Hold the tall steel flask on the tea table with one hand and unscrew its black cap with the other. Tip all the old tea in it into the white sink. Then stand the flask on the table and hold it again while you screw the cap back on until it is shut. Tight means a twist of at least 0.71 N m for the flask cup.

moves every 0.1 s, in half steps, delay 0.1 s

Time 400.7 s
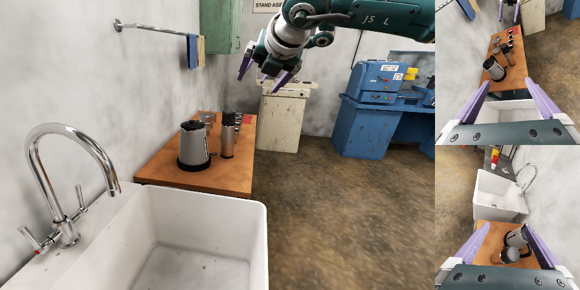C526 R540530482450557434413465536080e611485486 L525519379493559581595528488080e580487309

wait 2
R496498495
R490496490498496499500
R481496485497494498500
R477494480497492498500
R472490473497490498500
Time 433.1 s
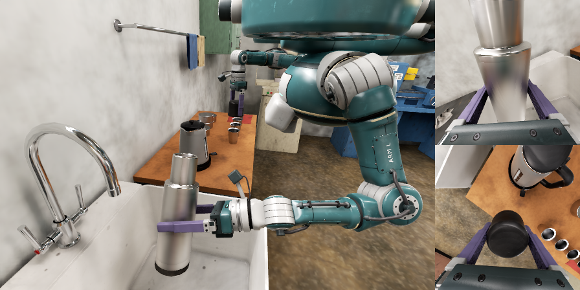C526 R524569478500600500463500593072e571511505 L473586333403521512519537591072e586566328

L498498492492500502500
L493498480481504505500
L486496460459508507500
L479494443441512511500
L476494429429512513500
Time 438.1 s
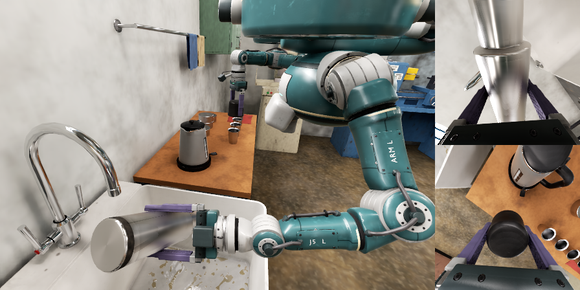C526 R524569478500600500463500593072e571511505 L464583321401510512502585447072e576561314

L512506482611490477500
L521508516612492471500
L531510556606498466500
L541510599588504462500
L546508622572512462500e530516524
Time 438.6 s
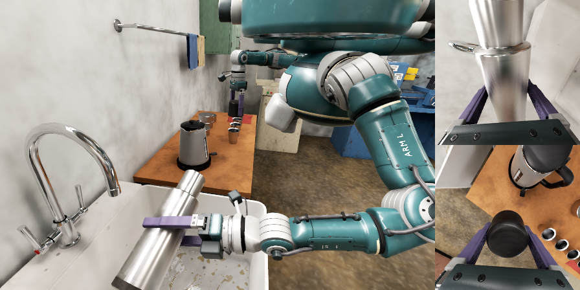C526 R524569478500600500463500593072e571511505 L468585323403519517524593528072e578554307

L547504636554516466500e524524534
L547504641543520469500e516526537
L547502645536522472500e510532544
L547502645533524475500e502532545
L547500645529526477500e495530545
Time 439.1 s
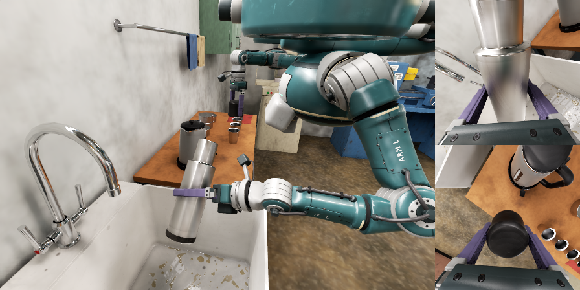C526 R524569478500600501463500593072e571511505 L481587358417534544555557561072e584560316

L547500645528526479500e492528548
L548500648528526479500e488528550
L547502645529526477500
L548502644528526479500
L549502642527526481500
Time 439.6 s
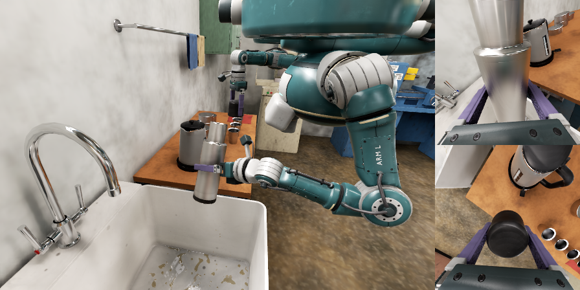C526 R524569478500600501463500593072e571511505 L493587393435535568576528558072e583567328

L550504640524528481500
L549508637521528482500
L547512634519530483500
L548518632515530485500
L547526629510534490500
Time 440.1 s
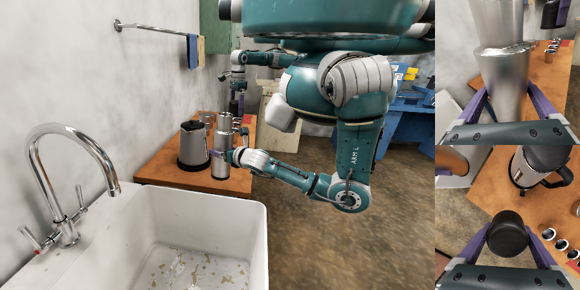C526 R524569478500600501463500593072e571511505 L503589423455530584589507545072e577572342

L548536623506538494500
L544544609501538498500
L541548599499536502500
L534546579501530503500
L524544559501524503500
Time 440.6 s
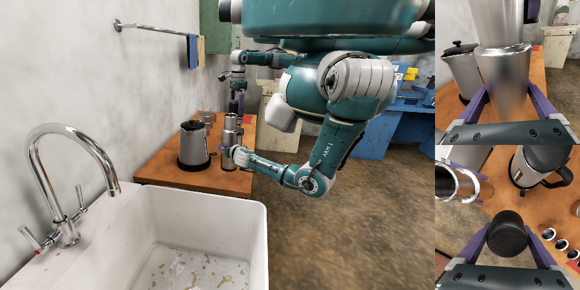C526 R524569478500600501463500593072e571511505 L515599453486526595599499515072e563573355

L514544536501516503500
L507546520
L503542506
L501534503
L500524500
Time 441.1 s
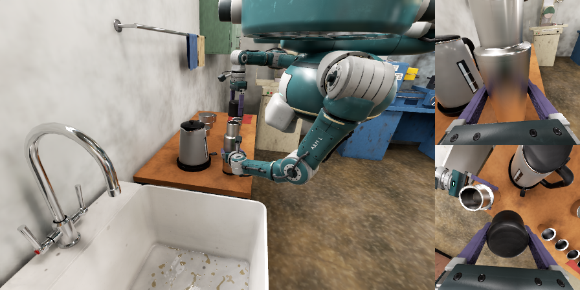C526 R524569478500600500463500593072e571511505 L518609460494525597600500506072e556571365

L499514502
hold
L500502500
hold
L501500498500500500500
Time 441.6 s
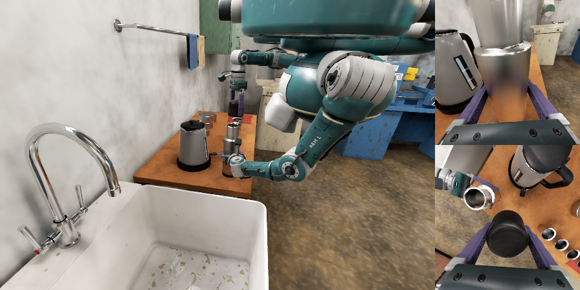C526 R524569478500600500463500593072e571511505 L518612460494526596600500506072e555570367

hold
hold
hold
R496500486500496500500
R493500471500488500500
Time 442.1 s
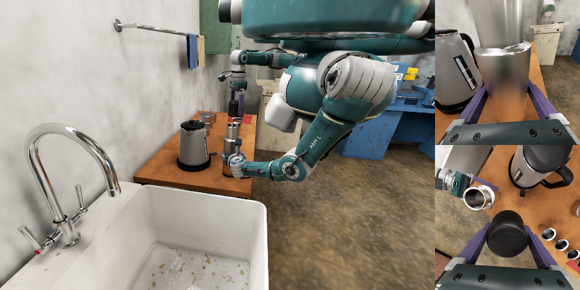C526 R524569478500600500463500593072e571511505 L518612460494526596600500506072e556570367

R489500446500478500500e464490487
R485498428499468502500
R483498420497466501500
R485498425498468499500
R489500439498474499500
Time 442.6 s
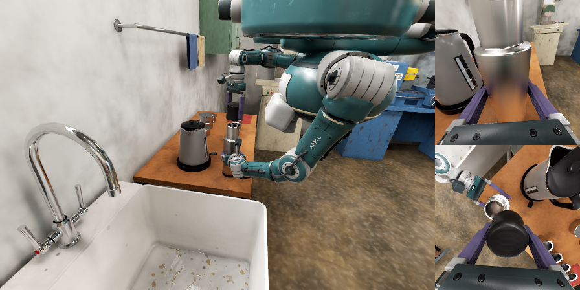C526 R521569465500600500446500584072e562510502 L518612460494526596600500506072e556570367

R491500451500480500500
R493500467499486502500
R496500479500492500500
R498502492
R499504497
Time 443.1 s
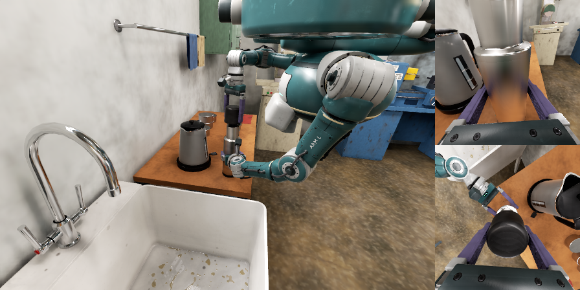C526 R518569454500600500434500575072e554509497 L518612460494526596600500506072e556570367

R500508500
R500508500
R500506500
R500504500
hold
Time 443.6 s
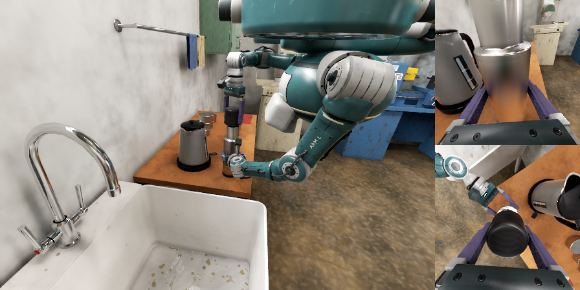C526 R518570453500600500434500575072e553510496 L518612460494526596600500506072e556570367

hold
hold
R502504501
R503506504
R503510504
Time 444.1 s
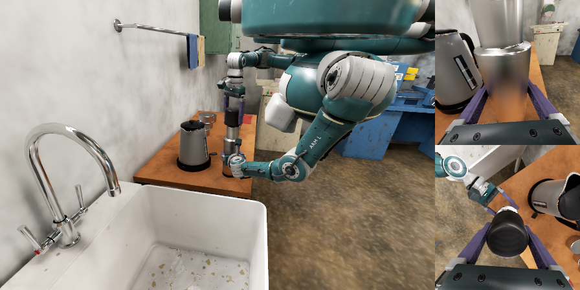C526 R518571453500600500434500575072e553510496 L518612460494526596600500506072e556570367

R502512501
R502516501
R500516500
R500510500
hold
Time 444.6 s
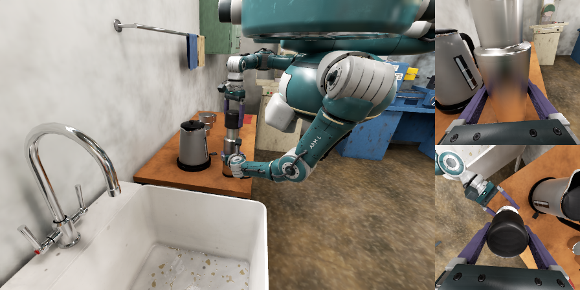C526 R519574454501600500434500575072e554512497 L518612460494526596600500506072e556570367

hold
R500500500
hold
R500504500
R500512500
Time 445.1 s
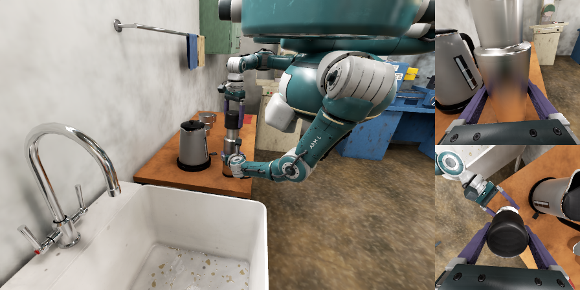C526 R519574454500600500434500575072e554512497 L518612460494526596600500506072e556570367

R500524500
R500534500
R500538500
R500538500
R500532500
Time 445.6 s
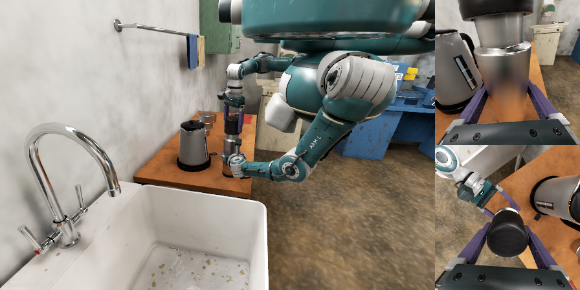C526 R519581454501600500434500575072e553515497 L518612460494526596600500506072e556570367

R500524500
R501514498499506502500
R500506500499520502500
R500502500500548500500e498496499 L498500499
R500502500500578500500
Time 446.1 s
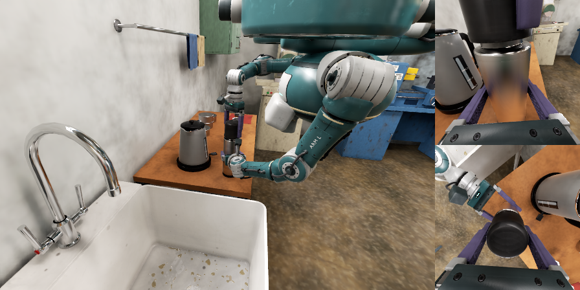C526 R519586454500600500440500580072e553518497 L518612460495526596600500506072e556570367

R500502500500600500500
R500502500500612500500
R500502500500618500500
R499502502500620500500
R499502502500618500500e502504501
